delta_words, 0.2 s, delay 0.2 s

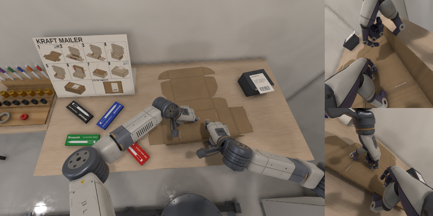R 192 679 217, -1 99 10, -9 -10 99, 31, tips 18 16 107, 15 80 110, 6 43 74, -10 40 66, -22 39 60. L 103 727 293, 0 100 1, -98 0 -22, 40, tips 16 -6 109, 15 -80 110, 6 -43 74, -10 -40 66, -21 -39 60. Base. Camera 728, -1 88 47, 100 2 0

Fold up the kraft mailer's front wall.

R left 4 up 1 away 44 tipaway 0 close 1t498501501i500500500m500499500r500500501l501500501 L left 4 down 17 near 5 tipnear 1 open 5t503504500i500496502m500500500r500500501l501500500 B500500500
